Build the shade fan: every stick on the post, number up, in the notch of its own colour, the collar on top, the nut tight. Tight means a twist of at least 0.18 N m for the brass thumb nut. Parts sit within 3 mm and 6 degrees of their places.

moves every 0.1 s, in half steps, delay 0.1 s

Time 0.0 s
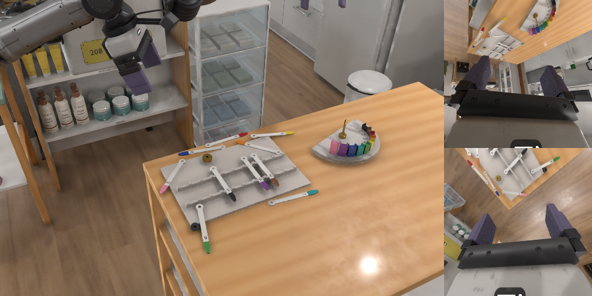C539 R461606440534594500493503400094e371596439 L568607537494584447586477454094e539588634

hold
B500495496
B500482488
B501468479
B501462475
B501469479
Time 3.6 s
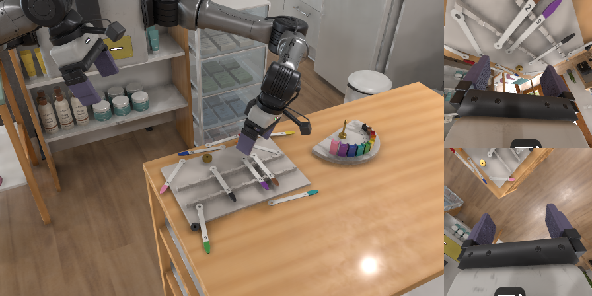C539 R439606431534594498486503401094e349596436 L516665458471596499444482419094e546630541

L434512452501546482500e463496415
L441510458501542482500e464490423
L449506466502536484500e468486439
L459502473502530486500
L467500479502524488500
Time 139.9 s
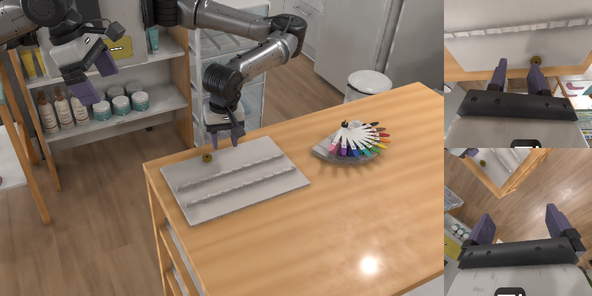C539 R439606431534594498486503401094e349596436 L497671466501600499403501477040e544627533

L474504495502480502500
L492500498500494500500
L500500500
hold
hold
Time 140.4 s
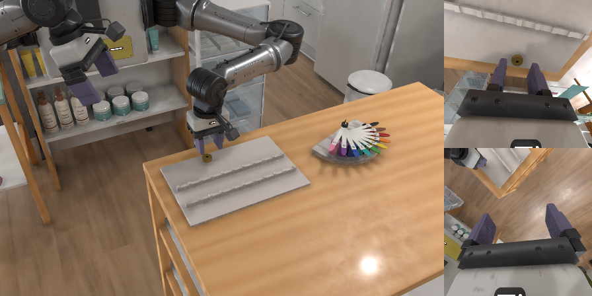C539 R439606431534594498486503401094e349596436 L490671464501600500409500457040e541628527

L498512504
L494526508
L492542514
L492552514
L494550510
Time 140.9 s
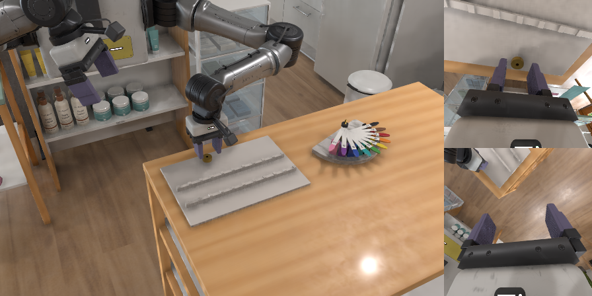C539 R439606431534594498486503401094e349596436 L489678466501600500409500458040e541631528

L496540504
L498524502
L500512500
L500504500
L500504500500498502460
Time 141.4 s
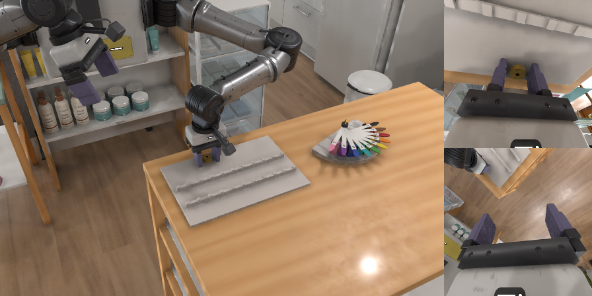C539 R439606431534594498486503401094e349596436 L488685467500600500409500458040e541635529

hold
L500502500500500500500
hold
hold
hold
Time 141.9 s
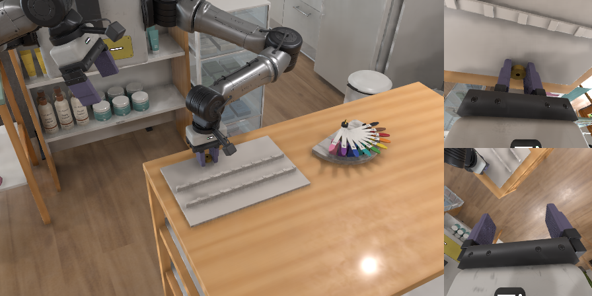C539 R439606431534594498486503401094e349596436 L488685467500600500410500457026e541635529

L500502500
L500492500
L500478500
L500458500
L500446500
L500452498
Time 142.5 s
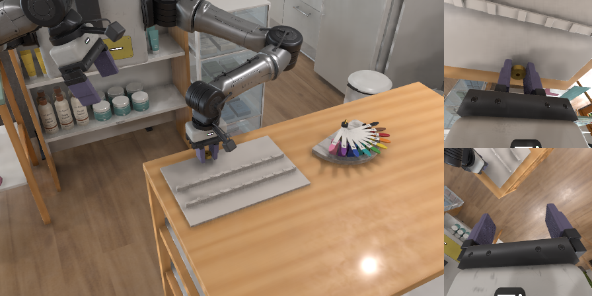C539 R439606431534594498486503401094e349596436 L488681467500600500410500457025e541633529

L500468500
L500482500
hold
hold
hold
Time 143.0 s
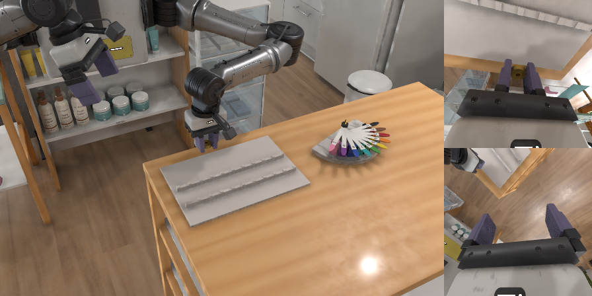C539 R439606431534594498486503401094e349596436 L488673467500600500409500457025e542630529

L518500503500486500500e506490512
L540496509498468500500
L575490518494442498500
L601488523490422498500
L621486526484408496500
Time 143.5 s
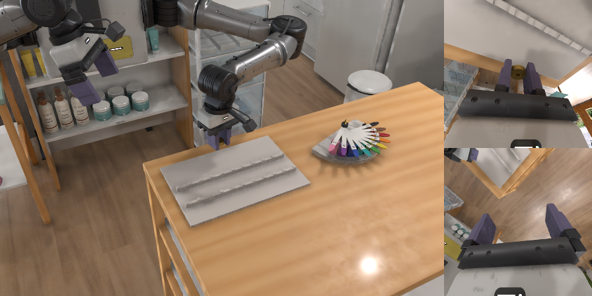C539 R439606431534594498486503401094e349596436 L499672469501600497426499432025e545628535

L629486528480402495500
L631486528480400497500
L633484530482400499500
L631484530486400502500e506482566
L629486532492400506500e504482552
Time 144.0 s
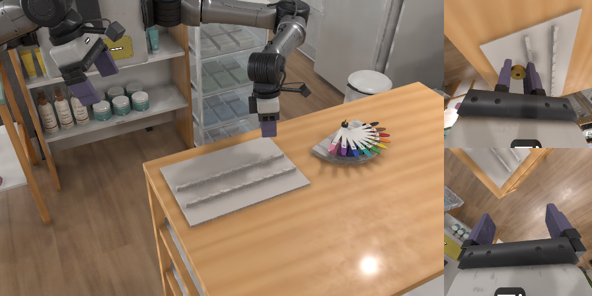C539 R439606431534594498486503401094e349596436 L530669476510599486497486401025e551625560

L627486532498400512500e501488534
L625486534505400518500e501494520
L625486534507400520500e500494506
L621486532507400518500e502494490
L611488529506408514500
